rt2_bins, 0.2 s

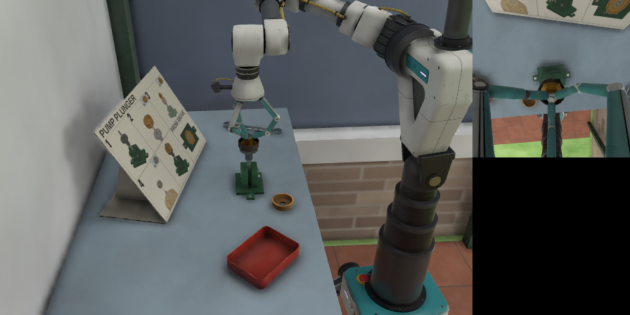R 477 -92 960, 0 0 -100, -66 -75 0, 14, tips 0 -11 164, 11 8 166, -13 8 167. Camera 613 975 1625, -8 -83 -55, -99 11 -3

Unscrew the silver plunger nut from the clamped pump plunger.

0 128 128 128 127 126 47 220 128 124 129 131 129 128 125 129 127
